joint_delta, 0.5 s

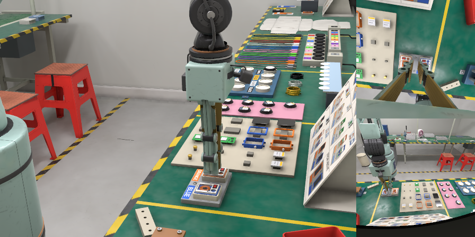R joints 76 33 133 0 14 15, 164 -532 875, 0 0 -100, -100 0 0, 18. Torso joints 113. Camera -788 -753 1371, 89 28 -37, 28 -96 -4

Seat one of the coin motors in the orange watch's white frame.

R384500529514473602500
